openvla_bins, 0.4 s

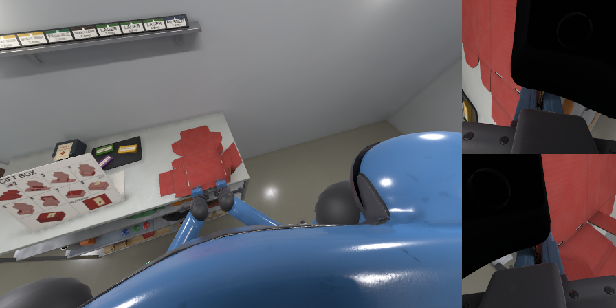R -64 161 866, -22 -19 96, -23 -94 -24, 11. L -175 193 845, -20 -20 96, 21 95 24, 11. Base. Head -17 58. Camera 846, 0 -53 -85

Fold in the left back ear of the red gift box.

128 128 128 128 128 128 0 137 136 89 128 128 128 66 128 128 128 128 128
